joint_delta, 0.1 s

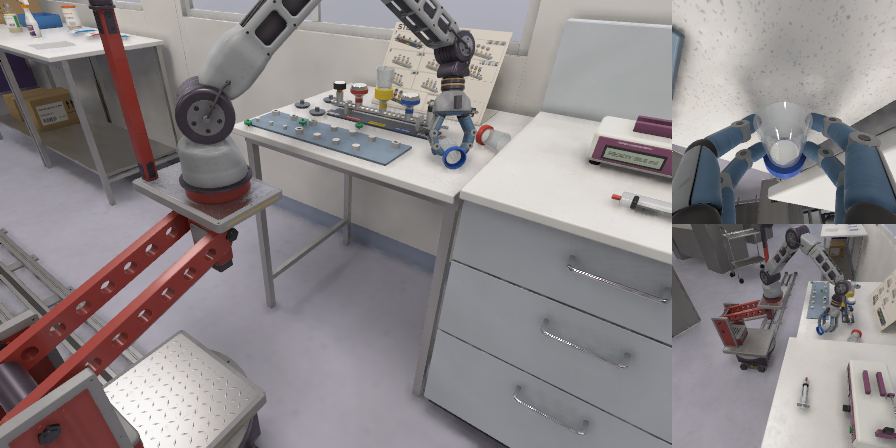R joints 35 40 88 -24 60 28, 742 -417 894, -28 -23 -93, 64 -77 0, 48, tips 19 -32 146, 18 32 146, -18 28 146, -18 -29 146. Torso joints 354. Base. Camera -240 -769 1316, 67 50 -55, 60 -80 0

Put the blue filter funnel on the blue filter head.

R500500500500500500484t500530489i500459483m500459481r500542480
